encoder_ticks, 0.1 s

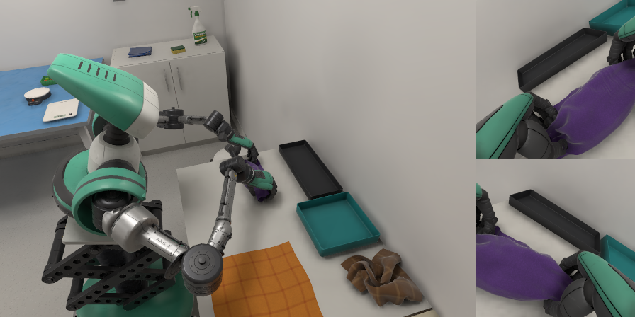R joints 94 50 -74 122 51 -75 71, 555 -80 17, -1 17 -99, 100 6 0, 31, tips 15 25 124, 21 71 125, 4 71 125, -13 66 121, -28 68 109. L joints 70 45 -49 124 43 -86 61, 546 88 17, -1 -18 -98, -100 5 0, 30, tips 15 -26 124, 21 -70 126, 4 -71 125, -13 -66 122, -28 -68 110. Torso joints 87. Base. Camera 333 -831 802, 15 77 -63, 97 -24 -5
3114,2622,1206,3435,2631,1193,2858,31,15,25,124,21,71,125,4,71,125,-13,66,121,-28,68,109,2849,2557,1487,3464,2539,1069,2747,30,15,-26,124,21,-70,126,4,-71,125,-13,-66,122,-28,-68,110,87,0,0,2048

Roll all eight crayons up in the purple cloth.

3114,2622,1206,3435,2632,1193,2858,30,15,25,124,21,70,125,4,71,125,-13,65,121,-28,67,109,2849,2557,1487,3464,2539,1069,2747,28,15,-26,124,21,-69,126,4,-70,126,-13,-65,122,-27,-67,110,87,0,0,2048
